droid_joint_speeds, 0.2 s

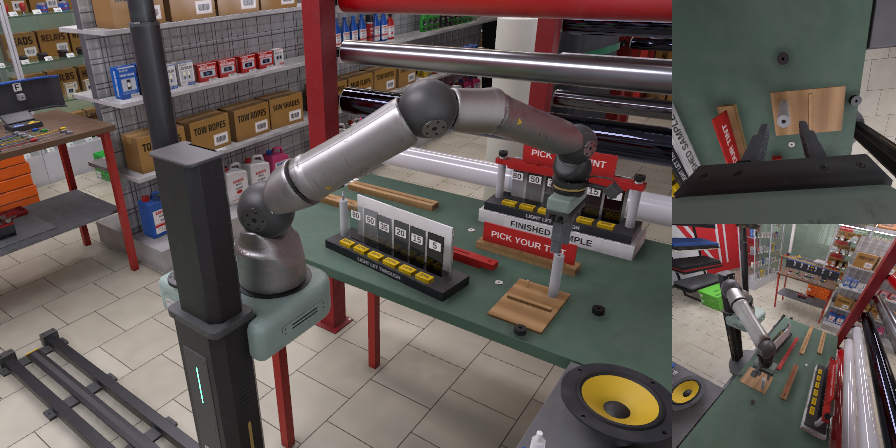R joints 70 52 42 74 -35 67 64, 470 -455 142, 0 0 -100, -100 0 0, 42. Torso joints 565. Base. Camera -654 -767 715, 69 58 -43, 63 -78 -4

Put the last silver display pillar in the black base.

[-0.02, 0.06, -0.04, 0.01, -0.02, -0.08, 0.01, 0.61, 0.000, 0.000, 0.000, 0.00]
